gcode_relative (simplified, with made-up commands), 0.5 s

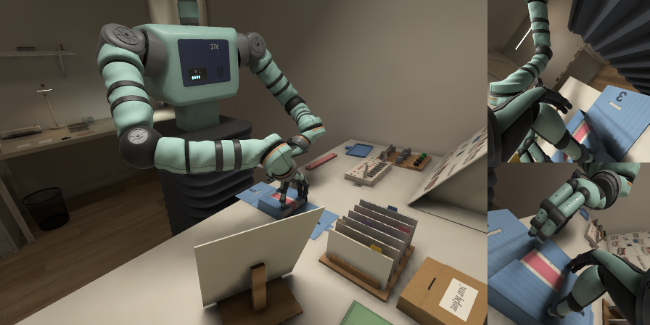R 413 19 40, 0 -1 -100, 6 100 -1, 68, tips 12 -2 104, 18 79 105, 3 80 106. L 333 46 71, 3 -40 -92, 10 91 -39, 69, tips 12 11 102, 17 -70 105, 3 -71 105. Base. Camera 749 -455 422, -69 60 -41, 68 73 -6

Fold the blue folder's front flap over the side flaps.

T1 G91 G1 X0.0 Y0.0 Z0.0 A0.0 B0.0 C0.0 S68.3
T1 M100 (thumb) 0.7 -1.1 0.5
T2 G91 G1 X-49.7 Y30.4 Z-9.1 A16.9 B-9.1 C-24.0 S62.3
T2 M100 (thumb) 0.1 -15.3 4.2
T2 M100 (index) 0.1 -3.1 0.0
T2 M100 (middle) 0.0 -2.0 0.0
